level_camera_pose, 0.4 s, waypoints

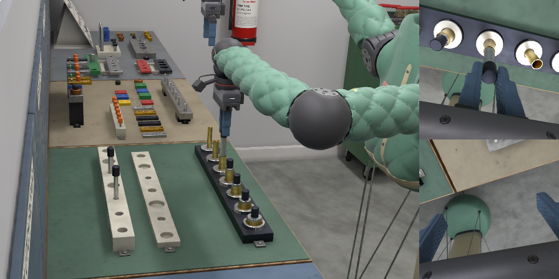R 18 433 2036, 0 100 0, -14 0 99, 110. L 67 591 1609, 0 100 0, -22 0 97, 17. Base. Camera 737, 2 36 93, 100 -5 0
R505608759500600500486500599110 L517648652500600500478500597017 B500500500

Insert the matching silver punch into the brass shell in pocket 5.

L517655652500600500478500597009
